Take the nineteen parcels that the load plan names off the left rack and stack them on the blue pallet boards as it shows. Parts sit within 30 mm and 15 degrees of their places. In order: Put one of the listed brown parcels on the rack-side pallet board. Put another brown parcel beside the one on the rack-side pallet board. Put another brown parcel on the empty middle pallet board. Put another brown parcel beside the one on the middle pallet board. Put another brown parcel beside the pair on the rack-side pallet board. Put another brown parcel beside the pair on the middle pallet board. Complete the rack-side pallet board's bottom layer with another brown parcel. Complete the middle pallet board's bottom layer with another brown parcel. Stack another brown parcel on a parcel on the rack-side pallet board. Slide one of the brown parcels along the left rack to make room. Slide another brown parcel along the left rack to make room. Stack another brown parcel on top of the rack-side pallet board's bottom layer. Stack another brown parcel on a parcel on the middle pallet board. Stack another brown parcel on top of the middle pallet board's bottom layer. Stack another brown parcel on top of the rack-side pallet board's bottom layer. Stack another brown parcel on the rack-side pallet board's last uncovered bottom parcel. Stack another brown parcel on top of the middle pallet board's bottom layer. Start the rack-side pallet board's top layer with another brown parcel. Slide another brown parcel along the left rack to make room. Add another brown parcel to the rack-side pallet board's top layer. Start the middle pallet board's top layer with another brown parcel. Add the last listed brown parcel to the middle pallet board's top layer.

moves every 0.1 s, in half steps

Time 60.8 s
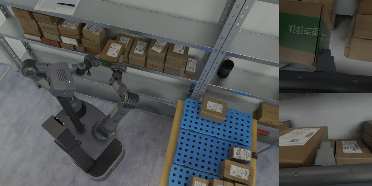C561 R475837512516496599599499484000e494795397 L435837513545535582412506546000e336790447

R452494464 L517494458
R459494486
hold
L523494491
hold
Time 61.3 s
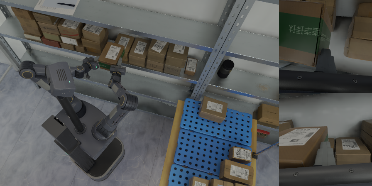C561 R474837508516496599599499484000e493793394 L434837509545535582412506546000e334791446

B499500500
B491496500
B479491500
B470487501
B471488501
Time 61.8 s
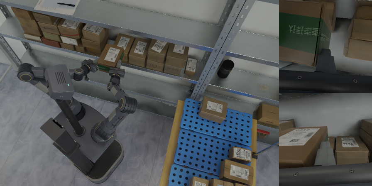C561 R472837501516496599599499484000e490793386 L431837502545535582412506546000e332791438

B483493500
hold
R466498511
hold
hold
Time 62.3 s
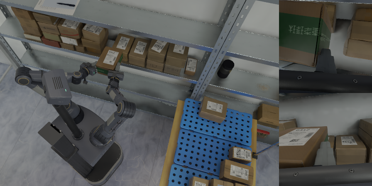C561 R471837497516496599599499484000e489793382 L430837498545535582412506546000e331791434

hold
hold
L525494493
hold
hold
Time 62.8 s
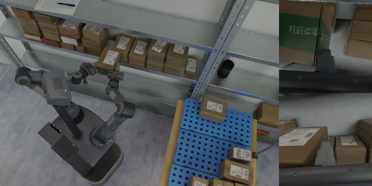C561 R470837496516496599599499484000e489793381 L430837497545535582412506546000e331791434

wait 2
B501499498
B502498496
B504497493
B505497491
B506496489
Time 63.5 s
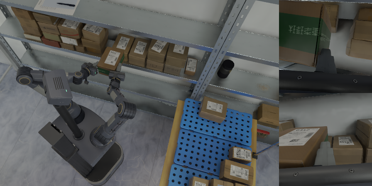C561 R474837495517496598598499483000e491793380 L434837497547535581412506548000e334791436

B507495488
B508494486
B508494485
B508494485
B509494484
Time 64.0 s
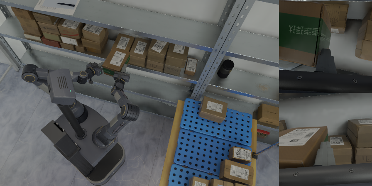C561 R484837493522496597597499478000e495793377 L444837496551535579415506552000e341791440

B509494484
B508494485
B508494485
B507494487
B506495489
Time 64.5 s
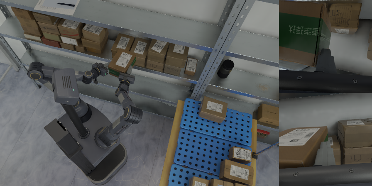C561 R494837490527496596596499473000e499793373 L455837495555535576418506557000e349791445

B505496491
B504498493
B503499496
hold
B501499498
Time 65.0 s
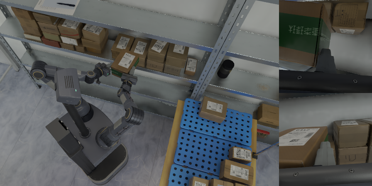C561 R499837488529496595596499471000e501793372 L459837495557535575419506558000e352791447

B501498497
B503497494
B504497492
B506496489
B507495488
